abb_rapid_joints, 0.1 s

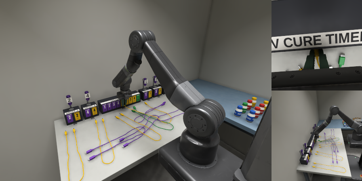R joints -10 59 72 -3 38 12, 688 36 45, 19 0 -98, 0 -100 0, 11. Torso joints 495. Base. Camera -173 452 585, 78 -48 -40, -53 -85 -2
MoveAbsJ [-9.9,59.3,72.2,-2.8,37.7,11.8], vmax, fine, tool0;
g_MoveTo 10.7;
Set_torso [495.5];
Set_base [0.0,0.0,0.0];

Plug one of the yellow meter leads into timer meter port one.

MoveAbsJ [-9.7,60.2,70.2,-3.0,38.1,11.7], vmax, fine, tool0;
g_MoveTo 0.3;
Set_base [-0.2,0.0,0.0];
